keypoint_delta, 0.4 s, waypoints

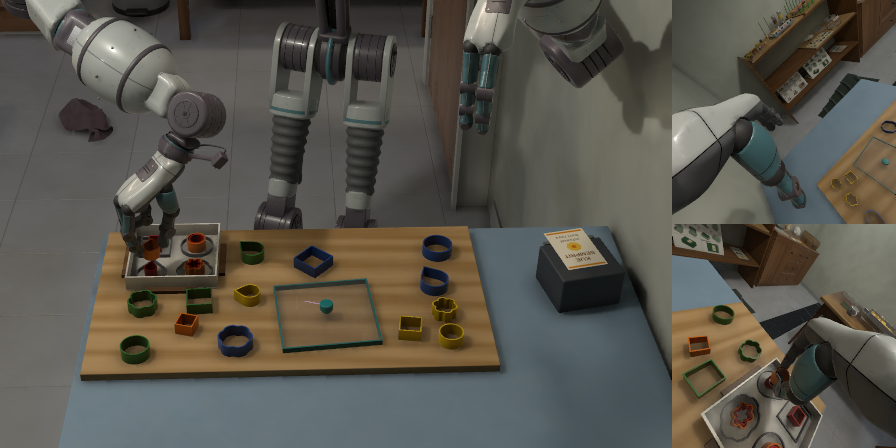R -324 1201 1617, 0 100 0, -88 0 -47, 13, tips 21 34 153, 23 81 155, 9 55 81. L 219 798 1440, 0 100 0, 27 0 96, 119, tips 21 13 152, 30 -130 154, 6 -130 154. Base. Camera 2077, 1 58 81, 100 -1 0

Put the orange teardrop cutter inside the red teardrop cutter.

R497520498486501494509500507t500506499i501495498m500500500 L500500500501499500501500500 B500500500
